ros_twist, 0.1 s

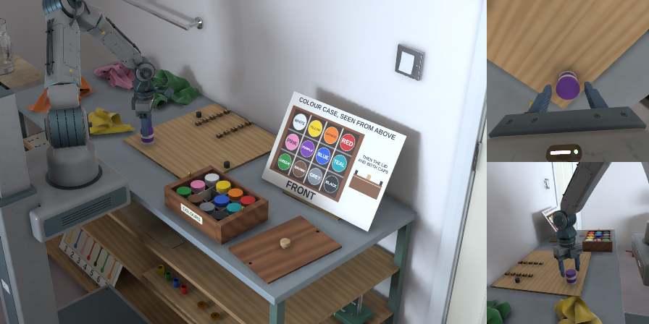R 445 190 847, 0 0 -100, -69 -72 0, 62. Base. Camera -776 -1735 2108, 56 64 -53, 76 -65 0

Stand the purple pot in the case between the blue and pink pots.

twist: {linear: {x: 0.000, y: 0.000, z: 0.000}, angular: {x: 0.00, y: 0.00, z: 0.00}}
gripper: {position: 0.038}
cmd_vel: {linear: {x: 0.000, y: 0.000}, angular: {z: 0.00}}
